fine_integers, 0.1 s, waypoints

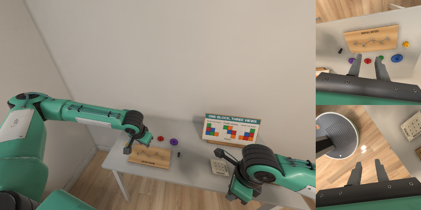R 385 -167 1003, 0 1 -100, 94 -34 0, 32. L 463 224 1007, 26 -3 -97, 17 99 1, 32. Base. Head 20 34. Camera 139 31 1510, 77 28 -57, 34 -94 0
38492,-16687,100338,-25646,-18043,-46,3174,46344,22423,100679,2498,28675,-176,3213,0,0,0,3508,6011

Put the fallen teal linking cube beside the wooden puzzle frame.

38478,-16689,100320,-25586,-18075,-23,3174,46349,22485,100673,2576,28654,-191,3213,3786,1073,-182,3609,6056
